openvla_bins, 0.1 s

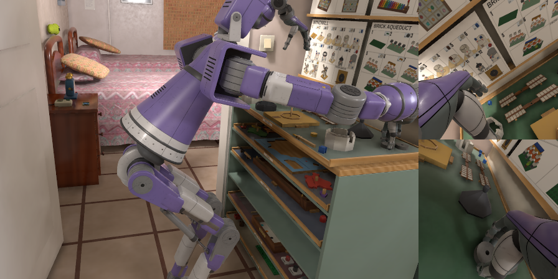R 650 15 1235, -5 94 35, 23 -33 92, 35, tips 15 21 124, 24 71 125, 6 71 125, -10 40 64. L 393 -412 1523, -5 94 35, -95 6 -30, 96, tips 15 12 123, 21 -106 124, 4 -106 125, -13 -107 122. Base. Camera 1235, 5 -94 -35

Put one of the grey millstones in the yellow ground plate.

126 119 128 128 128 128 54 128 128 128 128 127 128 128 127 128 128 128 127 128 128 128 128 128 128 255 128 128 128 128 128 128 128 128 128 128 128 128 128 128 128
